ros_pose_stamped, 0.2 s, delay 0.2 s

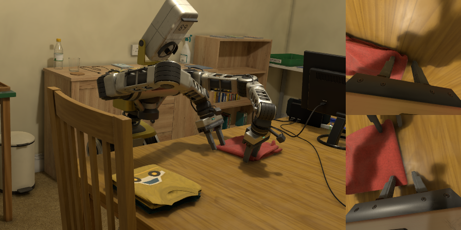R 351 107 773, 44 17 -88, 2 -98 -18, 44. L 502 119 770, -29 15 -94, 3 -99 -17, 46. Base. Camera 1355 -1162 1302, -69 68 -25, 69 72 8
right_pose: {position: {x: 0.3506, y: 0.1067, z: 0.7733}, orientation: {x: -0.970, y: 0.010, z: -0.224, w: 0.088}}
right_gripper: {position: 0.0445}
left_pose: {position: {x: 0.5019, y: 0.1192, z: 0.7700}, orientation: {x: -0.985, y: -0.026, z: 0.147, w: 0.082}}
left_gripper: {position: 0.0456}
base: {forward: 0.0000, left: 0.0000, turn_left: 0.000}

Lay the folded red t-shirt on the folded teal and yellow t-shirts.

right_pose: {position: {x: 0.3504, y: 0.1068, z: 0.7708}, orientation: {x: -0.971, y: 0.010, z: -0.224, w: 0.088}}
left_pose: {position: {x: 0.5014, y: 0.1188, z: 0.7668}, orientation: {x: -0.985, y: -0.026, z: 0.147, w: 0.082}}
